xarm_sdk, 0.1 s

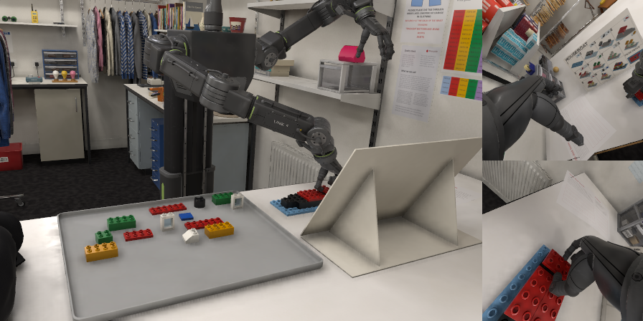R 563 92 32, -4 -17 -99, 16 97 -17, 16, tips 16 19 91, 16 59 91, 5 38 52, -8 36 47, -18 35 43. L 499 299 424, 0 0 -100, -100 0 0, 81, tips 13 10 103, 18 -89 104, 3 -89 105, -11 -90 102, -24 -88 86. Base. Camera 1326 -808 471, -76 58 -29, 59 81 5
right.set_servo_cartesian([562.8, 91.6, 32.1, -170.1, -0.5, 170.5])
right.set_gripper_position(173)
right.move_thumb(15.7, 19.3, 90.7)
right.move_index(15.8, 58.6, 91.3)
right.move_middle(5.4, 38.1, 52.4)
right.move_ring(-8.5, 35.9, 46.7)
right.move_little(-18.2, 34.7, 43.2)
left.set_servo_cartesian([499.0, 299.4, 423.8, -180.0, -0.1, -89.9])
left.set_gripper_position(850)
left.move_thumb(12.6, 10.3, 103.3)
left.move_index(17.8, -89.0, 104.3)
left.move_middle(3.3, -89.5, 105.3)
left.move_ring(-10.6, -90.1, 102.1)
left.move_little(-23.7, -87.9, 85.8)
base.move(0.0, 0.0, 0.0)

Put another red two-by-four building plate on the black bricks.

right.set_servo_cartesian([563.1, 91.6, 32.1, -170.1, -0.4, 170.4])
right.set_gripper_position(17)
right.move_thumb(15.7, 20.8, 90.3)
right.move_index(15.8, 57.1, 90.8)
right.move_middle(5.4, 38.2, 52.3)
right.move_ring(-8.6, 36.1, 46.3)
right.move_little(-17.9, 34.7, 43.3)
